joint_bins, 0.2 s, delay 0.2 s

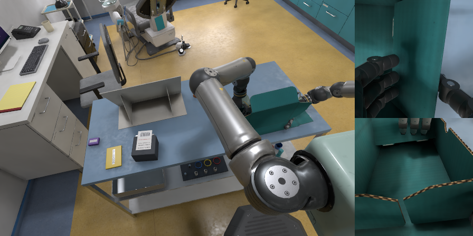R joints 70 47 -108 82 -10 46 141, 540 -93 33, -3 93 -38, 100 2 -3, 126, tips 0 -98 129, 23 79 143, 0 76 145, -23 78 144. L joints 98 17 -116 81 -70 21 66, 543 102 61, -18 -4 -98, -5 100 -3, 42, tips 0 33 146, 23 -27 147, 0 -27 147, -23 -26 147. Torso joints 781. Base. Camera -43 410 893, 62 1 -78, -14 -98 -13

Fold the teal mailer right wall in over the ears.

128 128 128 128 128 128 128 255 128 128 128 128 128 128 128 128 128 128 128 128 126 128 126 129 129 121 130 46 128 130 129 128 130 129 128 130 129 128 128 128 128 128 128 128
